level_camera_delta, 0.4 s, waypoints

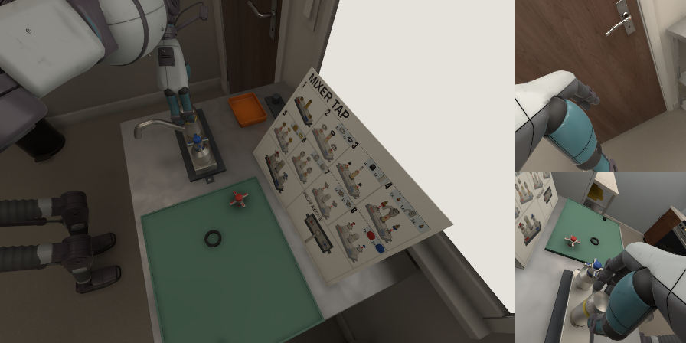R -180 471 482, 1 100 1, 9 1 -100, 41, tips 21 28 153, 34 89 155, 9 89 155. L -435 412 995, 0 100 0, -91 0 -41, 119, tips 22 14 152, 30 -130 154, 6 -130 154. Base. Camera 618, 2 85 52, 100 -2 0

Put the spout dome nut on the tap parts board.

R501501500500495500491t500504500i500495500m501495500 L500500500 B500500500
